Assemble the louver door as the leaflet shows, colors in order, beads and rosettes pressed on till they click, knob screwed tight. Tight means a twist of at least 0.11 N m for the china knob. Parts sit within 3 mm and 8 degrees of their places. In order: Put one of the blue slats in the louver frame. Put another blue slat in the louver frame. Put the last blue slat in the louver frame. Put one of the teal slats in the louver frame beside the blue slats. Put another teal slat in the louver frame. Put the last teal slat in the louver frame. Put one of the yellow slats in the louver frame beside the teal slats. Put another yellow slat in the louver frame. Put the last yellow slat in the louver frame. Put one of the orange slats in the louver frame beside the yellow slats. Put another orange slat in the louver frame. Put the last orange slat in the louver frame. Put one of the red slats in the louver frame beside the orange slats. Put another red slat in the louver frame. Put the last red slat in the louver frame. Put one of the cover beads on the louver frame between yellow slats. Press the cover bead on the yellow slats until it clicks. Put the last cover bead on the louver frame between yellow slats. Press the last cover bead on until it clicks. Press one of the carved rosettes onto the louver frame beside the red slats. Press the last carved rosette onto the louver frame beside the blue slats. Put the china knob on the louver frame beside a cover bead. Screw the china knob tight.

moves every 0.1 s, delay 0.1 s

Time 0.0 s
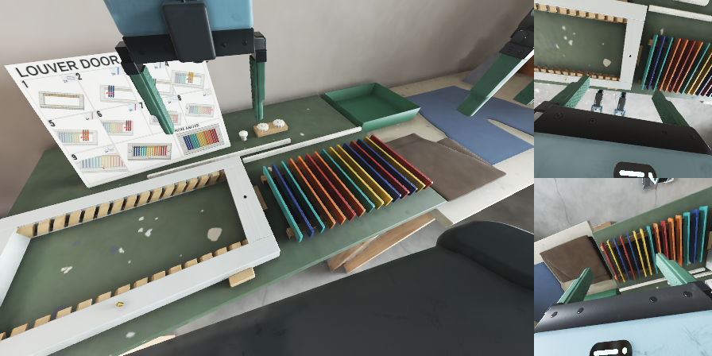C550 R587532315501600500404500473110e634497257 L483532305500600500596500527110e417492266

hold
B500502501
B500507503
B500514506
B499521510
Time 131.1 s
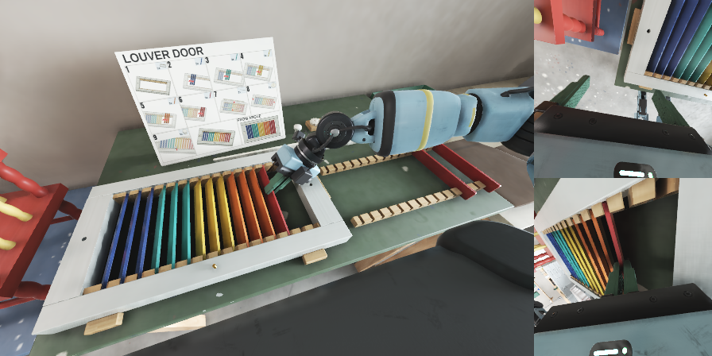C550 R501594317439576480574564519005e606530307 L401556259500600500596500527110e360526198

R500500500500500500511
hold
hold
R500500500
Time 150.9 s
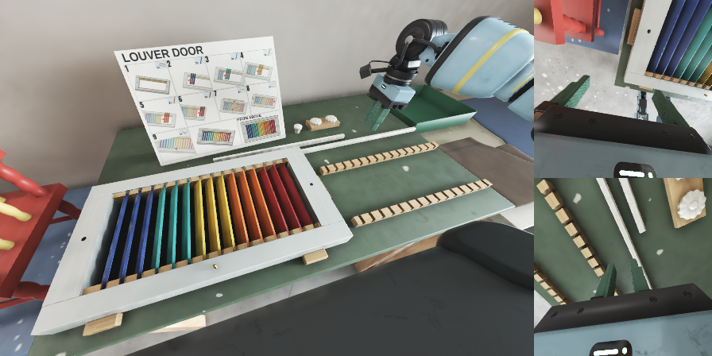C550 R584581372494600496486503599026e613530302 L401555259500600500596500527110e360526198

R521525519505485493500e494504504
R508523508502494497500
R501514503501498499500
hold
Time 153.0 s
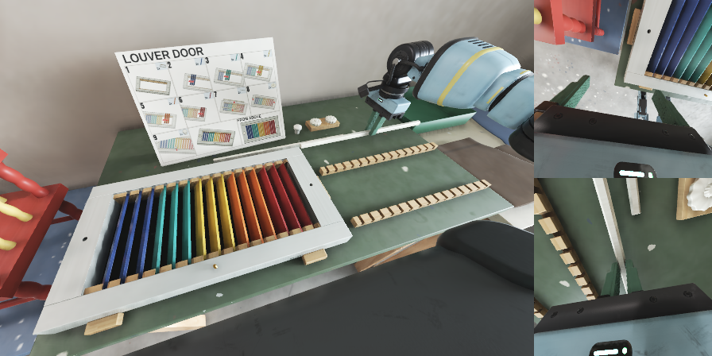C550 R587585374500600499473501596012e612530302 L401556259500600500596500527110e360526197

R458487463
R453497459e508495493 Le500500499
R451500457
R452501457
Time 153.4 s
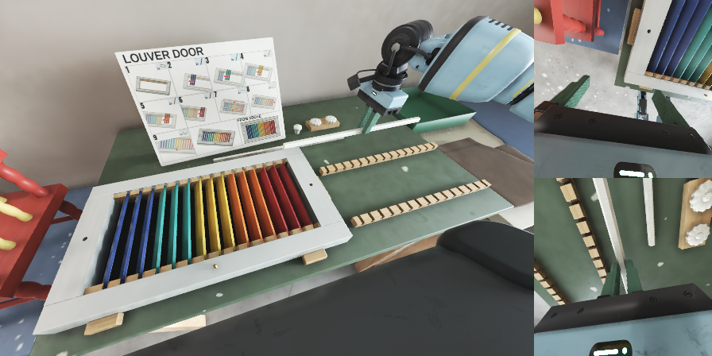C550 R569579359501600499473501596012e616527299 L401556259500600500596500527110e360526197

R451501457
R451501457
R451501457e485495510
R450501457e479491513
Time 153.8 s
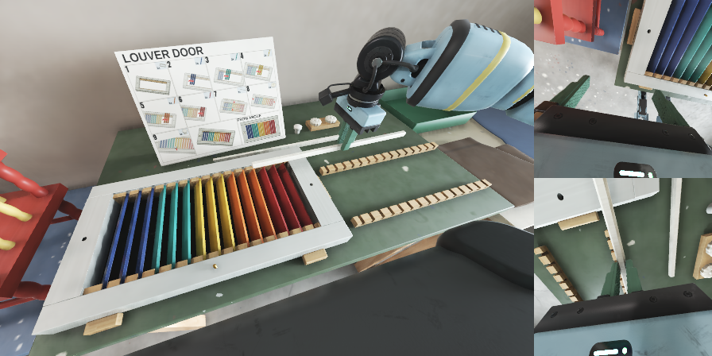C550 R548579340501600499473501596012e612526302 L401556259500600500596500527110e360526197

R451501458 Le499503500
R451501457500500500500
R451501457
R452500457
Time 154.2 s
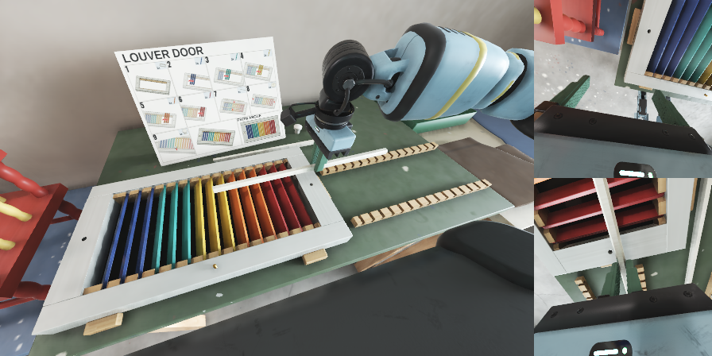C550 R526579321502600500473501596012e599523310 L401556259500600500596500527110e360526198

R453500457e454491515
R452501457e450489513
R451501457
R452501457
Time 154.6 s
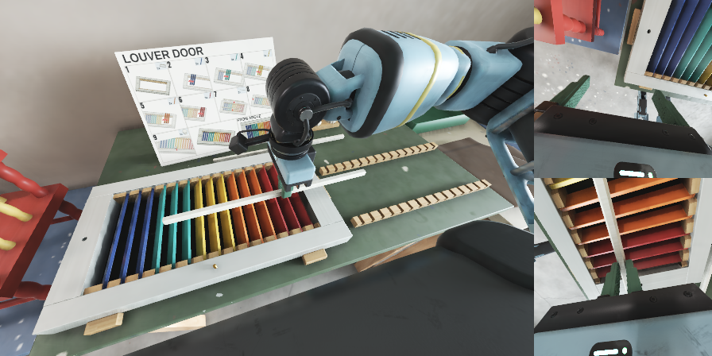C550 R505579303502600500473501596012e576520316 L401556259500600500596500527110e360526198

R453501458500500500500
R456503460e443495498
R461506465e449496494
R475512478500500501500
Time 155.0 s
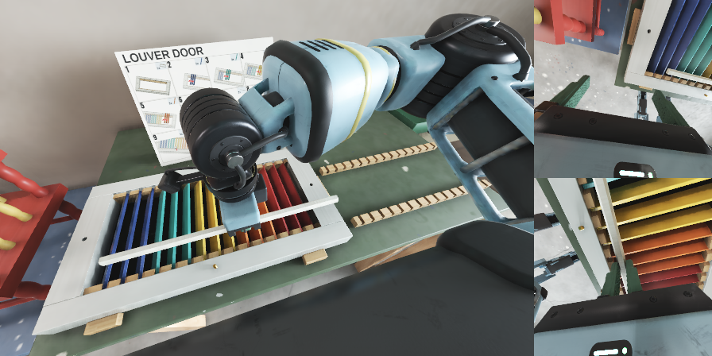C550 R487580287502600500473501596012e557518316 L401556259500600499596500527110e360526198

R489517491
R498512498
R500505500
hold
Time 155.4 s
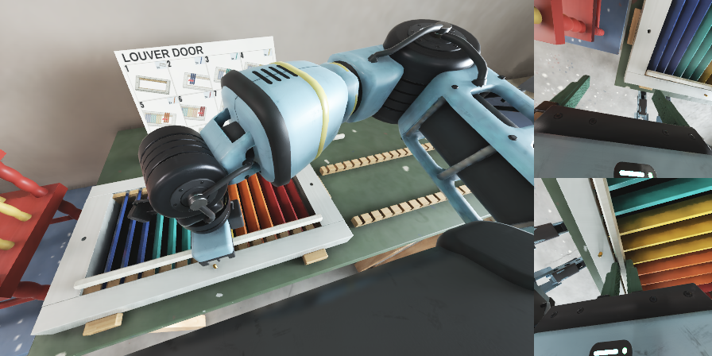C550 R480585280502600500474500596012e547520315 L401555258500600500596500527110e360526198

hold
hold
R503500500500500499500
R505500500
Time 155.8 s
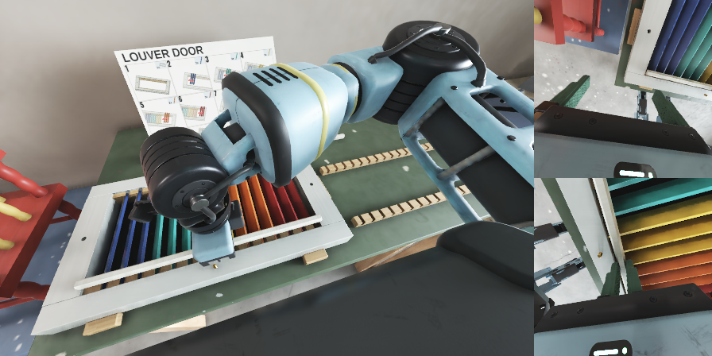C550 R481585280502600500473501596012e547520315 L401555259500600500596500527110e360526198

R504501500499500499500
R501504499
R498505499
R496503499
